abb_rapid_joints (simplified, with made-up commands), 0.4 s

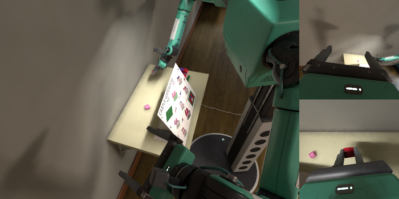R joints 54 71 -116 101 -19 -31 -54, 457 -470 112, 62 -1 -78, -16 -98 -12, 31. L joints 20 42 29 114 -87 88 -7, 536 419 636, 65 -68 -34, -61 -73 30, 110. Torso joints 915. Base. Camera 491 637 1065, 1 -66 -75, -99 7 -8
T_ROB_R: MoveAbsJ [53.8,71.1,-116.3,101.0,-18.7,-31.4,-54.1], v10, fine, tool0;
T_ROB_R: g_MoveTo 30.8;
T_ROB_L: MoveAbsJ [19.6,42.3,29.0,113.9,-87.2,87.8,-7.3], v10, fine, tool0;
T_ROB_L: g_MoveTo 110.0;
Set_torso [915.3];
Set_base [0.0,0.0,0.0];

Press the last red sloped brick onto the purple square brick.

T_ROB_R: MoveAbsJ [45.9,80.2,-115.9,110.1,-26.9,-38.6,-47.6], v300, fine, tool0;
T_ROB_R: g_MoveTo 19.1;
T_ROB_L: MoveAbsJ [19.6,42.3,28.9,113.9,-87.3,87.8,-7.3], v10, fine, tool0;
